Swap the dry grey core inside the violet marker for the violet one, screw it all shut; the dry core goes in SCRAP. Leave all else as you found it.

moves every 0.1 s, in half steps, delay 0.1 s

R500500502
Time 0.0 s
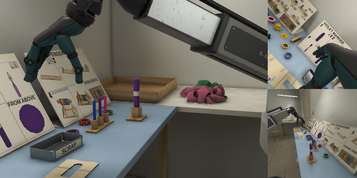C509 R452518409501600500401501513093t515490622i521603619m504605623r487605619l472601598e501476418

B495502500
B484508500
B471515500
B462519500
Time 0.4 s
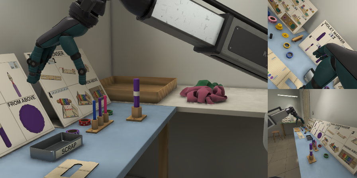C509 R455518407501600500401501513093t515490622i521603619m504605623r487605619l472601598e504476416

B461519500
B468516500
B480510500
hold
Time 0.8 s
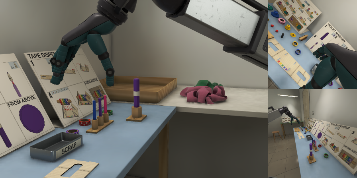C509 R471517397500600500401500513093t515490622i521603619m504605623r487605619l472601598e520476405

R493502505
hold
hold
hold
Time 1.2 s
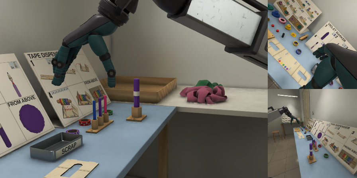C509 R470518397501600500401501513093t515490622i521603619m504605623r487605619l472601598e520476405

hold
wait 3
Re500500498
Re500498500
R500502502e502498500
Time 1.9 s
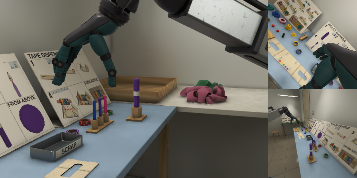C509 R470518397501600500401501513093t515490622i521603619m504605623r487605619l472601598e520476405

hold
Re500500500
Re500498498
Re500496500
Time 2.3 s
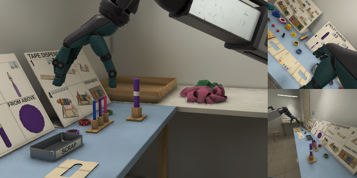C509 R471518397501600500401501513093t515490622i521603619m504605623r487605619l472601598e520476405

Re502496502
R498500502e500496500
Re500496500
Re502494500
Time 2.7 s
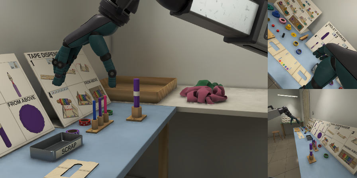C509 R470518397501600500401501513093t515490622i521603619m504605623r487605619l472601598e521475405

Re502494500
Re502494500
Re502494500
Re502494500
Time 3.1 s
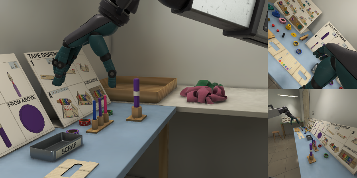C509 R470518397501600500401501513093t515490622i521603619m504605623r487605619l472601598e521474405

Re502494500
Re500494502
Re500492500
Re500494502
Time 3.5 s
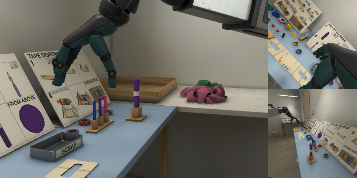C509 R471518397501600500401501513093t515490622i521603619m504605623r487605619l472601598e521472405

Re500494500
Re500492500
Re500492500
Re500492500
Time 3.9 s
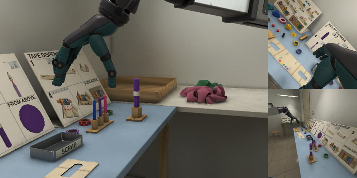C509 R471518397501600500401501513093t515490622i521603619m504605623r487605619l472601598e522470406

Re500494500
R498498502e500494500
Re500494500
Re500494500
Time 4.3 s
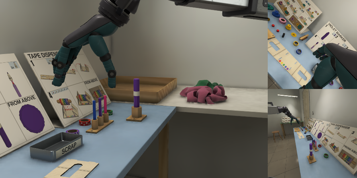C509 R470518397501600500401501513093t515490622i521603619m504605623r487605619l472601598e522469406

Re502494502
hold
Re500498498
hold
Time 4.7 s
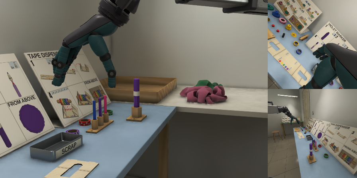C509 R470518397501600500401501513093t515490622i521603619m504605623r487605619l472601598e522468406

R500496502e500496500
hold
hold
hold
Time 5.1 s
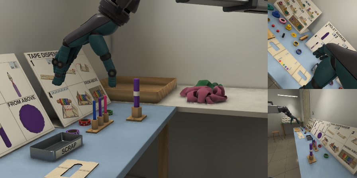C509 R471518397501600500401501513093t515490622i521603619m504605623r487605619l472601598e522468406

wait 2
Ri501500500r500493502l500499501
Ri502500500m501500500r500469502l501484506
Rm502500500r502439484l505455503
Rm502500500r503437461l508440484
Ri501500500r501459458l508452470
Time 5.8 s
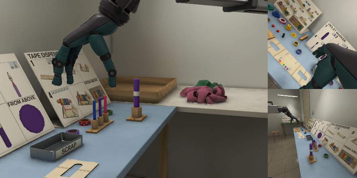C509 R471518397501600500401501513093t515490622i523603619m505605623r491558615l474571605e522468406

Rr501487475l505475473
Rr501498490l503492483
Rr501499496
R502500520500504500500t500504500i500497501m500497500l502499495
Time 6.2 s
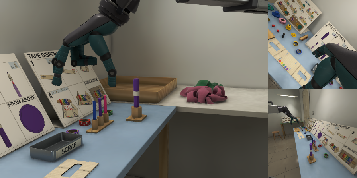C509 R471518397501600500401501513093t515490622i524603619m506605623r491532580l480533574e522468406

R509500549500510500500t500507500i500494502m500493500
R517498576500514500500t500510500i500492503m500490500
R521498594500514500500t500510500i500492502m500489500
R522498603500516500500t500505500i500496501m500495500
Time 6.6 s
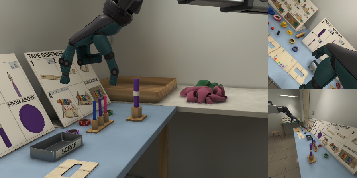C509 R473517408500600500402500520083t515499622i524596621m506597623r491531578l481533571e526468416

R524498605500516500500t500505500i500496501m500495500
R524498603502516500500i500496501
R524498605502516498500t500508500i500492501m500495500r500500499l501500499
R522498605502516498500t500499500i500499500m500499500r499500500l501500500
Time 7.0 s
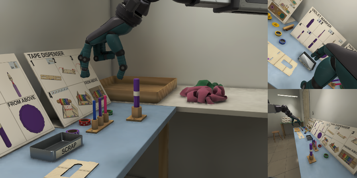C509 R479517430500600500405500531071t515505622i524591623m506591623r491531578l481533571e531468431

R522498605500516500500t500503500i500498500m500497500r499500500
R522500605500516500500t500498500i500503500m500501500r500500501
R524500603502516500500
R524498603502516498500
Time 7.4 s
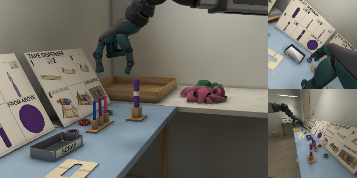C509 R484517452500600499409500542068t515506622i524589623m506589623r491531578l481532570e536468446

R522498603502516498500r500500499
R522500603502516500500
R522500603502516500500
R522498603500516500500
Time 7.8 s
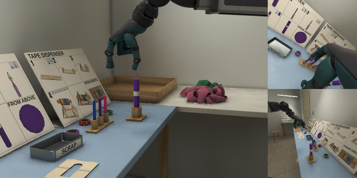C509 R489516471500600500414500551070t515505622i524590623m506590623r491531578l482532570e539467457

R522498605500518500500
R522500603502516500500
R522500603502516498500
R522500603502516498500
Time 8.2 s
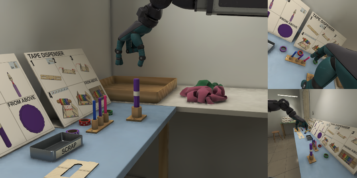C509 R495516495500600499422500562070t515505622i524590623m506590623r491531578l482532570e543467476

R522500603502516500500
R522502603502516500500
R522506601502516500500
R521514592502516500500
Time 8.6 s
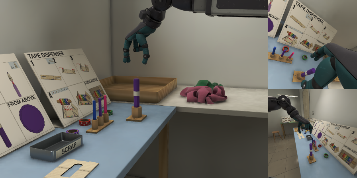C509 R500516517500600499430500571070t515505622i524590623m506590623r491531578l482532570e545468492

R517524574500516500500
R509524547500514498500
R502512520
R498504504502502500500
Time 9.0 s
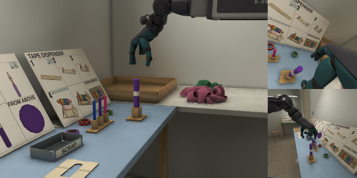C509 R503520530500600499437501577070t515505622i524590623m506590623r491531578l482532570e545470499

hold
hold
R491522489500512500500t500504500i500497500m500497500
R486544481500526500500t500507500i500494500m500493500
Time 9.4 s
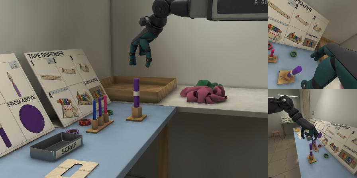C509 R503521530500600500438500579069t515505622i524590623m506590623r491531578l482532570e544472498

R484558480500532500500t500510500i500491500m500490500
R487564485500532500500t500509500m500495500
R493566493500532500500i500494500m500495500
R496566498500530500500t500500499i500496500m500497499r500500499
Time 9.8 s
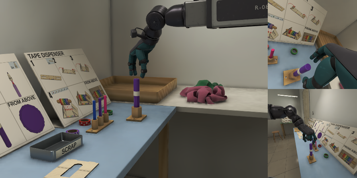C509 R501534527499600500458500591051t515516622i524581623m506581623r491531578l482532570e538483492

R498562500500530498500t501519495i499486499m500486497r500499496l501499497
R498554500500536498500t500496500i500497500m500498500r500500499l501500500
R498534502500558500500t500497501m500500501r500500501l500500501
R498512502500582500500t499493502
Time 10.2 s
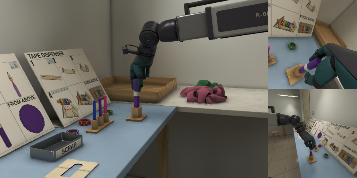C509 R501545526500600500478500598032t516525620i523572623m506573622r491531576l482532569e533491491

R498500500500594500500
R498500500500596500500t500507499i500496500m500496499r500500498l501500499
R498500500498594500500t500501500i500500501m501500500r500500499l501500500
R498500502498594498500i500501500m500501500
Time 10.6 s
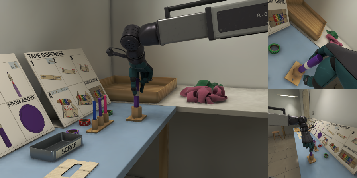C509 R501547526499600500542500591041t515519622i524575623m506575623r491531578l482532570e516493491

R498498502498596498500
R498498502498596500500m500501500
R498500502498596504500
R500500502497590506500
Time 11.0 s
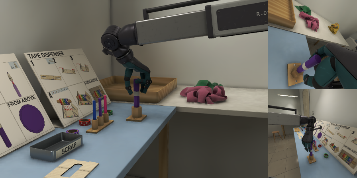C509 R500547526499600501594501534042t515519622i524576623m506576623r491531578l482532570e498493505

R500498500498556504500
hold
hold
hold
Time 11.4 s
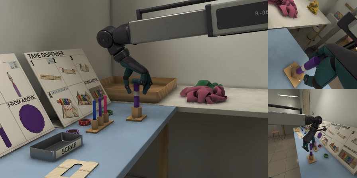C509 R500547526497600502600503501042t515519622i524576623m506576623r491531578l482532570e496492511

R495510514498500498500t500503500i500497500m500497500
R494518522t500506499i500498500m500498500
R494514518t501518495i499492499m500492498r500499497l501500498
Rt500501500i500499500m500499500r499500500l500501501
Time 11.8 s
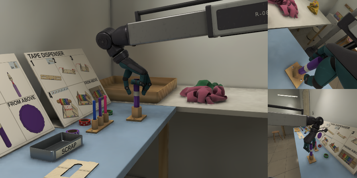C509 R500548529498600501600502501038t515521622i524574623m506574623r491531578l482532570e495494513

Rt501506499i500496500m500496499r500500499l501500500
Rt499492502i500502500m500503501r500501501l500501502
Rt500497501i500501500m500500501
R500500500i500501500m500501501
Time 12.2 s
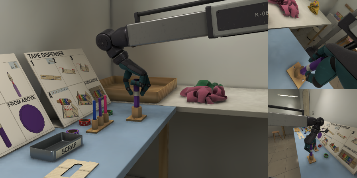C509 R500549529498600501600502501027t515528621i523570623m506571622r491531578l482532570e495494514

R502500498t501508499i500497500m500496499r500499499l501500499
Rt500501500i500501500m500499500r500499500l501500500
Rt500503500i500499500m500496500
Rt499502501i500496501m500494501l500500501
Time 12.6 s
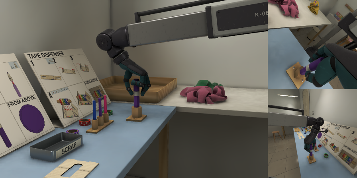C509 R500549529498600501600502501027t516529621i523571623m506570622r491531578l482532570e495494514

Rt499505500i500491500m500490500
Rt500503500i500489499m500495500r500500499
Rt500499500i500494499m500497500
Rt500503499i500499500m500497499
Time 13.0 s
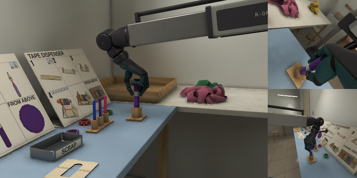C509 R500549529498600501600502501018t515530622i524563623m507563623r491531578l482532570e495494514

Rt503525489i498490497m499487494r500500497l501500498
Rt507542476i497480493m498478489r500499496l502499496
R498500500500498498500t508547467i496473489m498473484r500499496
R498500500498486498500t508546468r500499496l502499496
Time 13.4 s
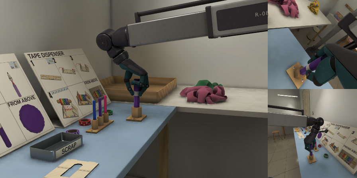C509 R500549529498600501600502501014t516533621i524562623m508561623r492531576l483532567e495495514

R498500502498470496500t507545469r500499496l501499496
R500498500500464498500t506542473i496475490m498476486r500499496l501499496
R500498500500462498500t505539477i497477492m499478488r500499496l501499496
R500500500500462500500t502535480i497479493m499481490r500499496l501500497
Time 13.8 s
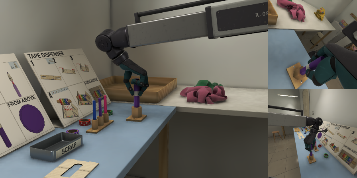C509 R500549529500600500598500522013t518533621i524562623m506560622r492529572l483530562e496495508

R500498502500462500500t500532483i496482494m499484492r500499496l501500497
R500498502500462500500t497529486i497483494m499486493r500499496
R498500502502462500500t495526487i497484495m499488494r500499496l500501498
R500498502502462500500t494525489m501490495r500500496
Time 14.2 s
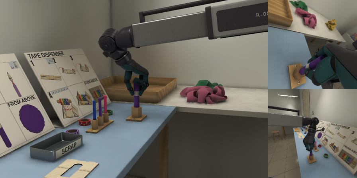C509 R500549529500600499588500548012t521533621i524563623m505559622r492528568l484530559e501495502

R500498502500462500500t494526488i497483495m500489495l500501499
R498498504500462500500t494529486i497481494m500488494
R498498504502462500500m500490495r500501498
R500498504502460500500t493528486r500501498
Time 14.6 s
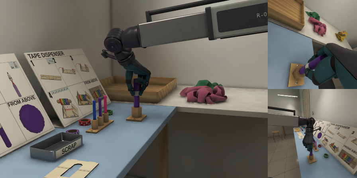C509 R500549529500600500571500570011t521534621i523564623m505557622r492528565l483531557e506495497

R498498504500460500500t492527487
R498498504500462500500
R498498502500456500500t495520491i498486496m500493496
R500500502500430500500t502508497i499496499m500495498r500500499
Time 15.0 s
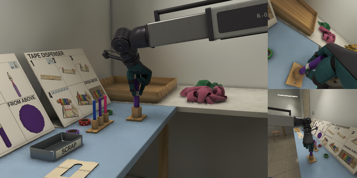C509 R500549529501600500549500587013t514534621i524562623m505560623r492529564l483531557e513494494

R502500500500404502500t508500500i499502500m500497499r500500501
R502500500500390502500t507501500r500500501
R502500500500388500500r500500499
R500500500500390500500t495502500m502501500r499502512l499501513
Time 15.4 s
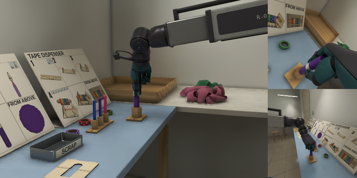C509 R500549529501600499481501598016t520532622i524565623m505559622r492529565l483531557e534494494

R500500500500394502500t495511497i499494499m501497499r499502510l499501512
R500500502500398502500t497519493i498489497m501492496r499501504l500501506
R500500502500402502500t501522490i498486496m500488494r500499496l501500497
R500500502498400502500t502519492i498487497m500489495r500499496
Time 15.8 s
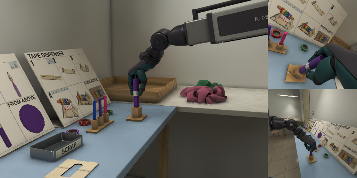C509 R501549529502600501418501557013t517534621i524566623m506560622r492530574l482532566e546493505

R500500502498396502500t502518493r500499496l501500496
R498500502496392502500t501517493r500499496l501500496
R498500500496390500500t501516494i498489498m500492497r500499496
R498500500496386500500t500513495i499490498m500493497r500499496l501500496
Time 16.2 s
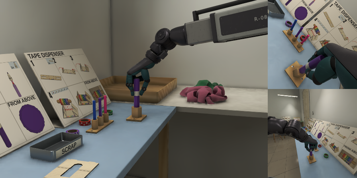C509 R501549530501600501400501495013t518535621i524566623m506559622r492529570l483531561e547494519

R498502500496386500500t500511496i499491498m500494498r500500496
R500502500498386498500t500508497i499492498m500495498r500500496
R500500500498388498500t501507498i499494499
R500500500498386496500m500495498r500500497
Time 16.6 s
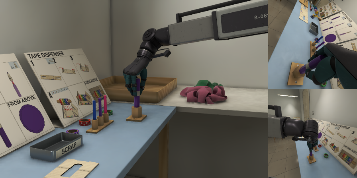C509 R500549530499600501437500422014t517534621i524566623m506560623r492528566l483531557e533494537

R500500498498386496500i498492498
R500500498500388496500i498493498
R502500500504388500500t502507498m501496499
R502500500504408500500t501504499i500497500m500498500r500500499
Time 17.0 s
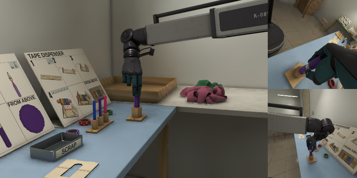C509 R500548529498600501526501403014t517533622i523565623m505560622r492528564l483531556e507494539

R502500500502454498500t500501500i501500500m500499500r500500501
R502500502502486498500t500500499m500501500r500500501
Ri500501500r500500499
Rt501500499i500501500m500501499r500500499
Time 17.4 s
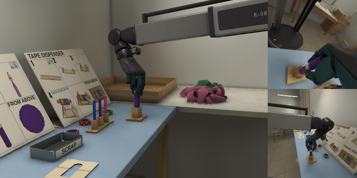C509 R500548529497600502555503417017t517532622i524566623m505561623r492528565l484531557e503494536

Rt501499500i500502500m500501499
Rt501498500i500503500m500503499
Rt500497500i500501500m500503500
R500502502498522500500t500497500i500502500m500504500
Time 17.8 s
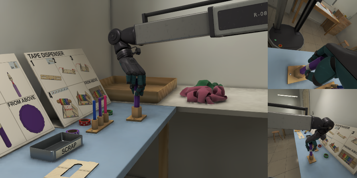C509 R500548530498600502555503416021t517530622i524568623m505564622r493528565l484531557e503494536

R498502502496564498500t499496500m501506500r499500503l499500506
R500502502496598498500t498497500r499502509l499500505
R502500500496610500500i499500500m501503501l499501509
R502500500498610502500r500501504l500500504
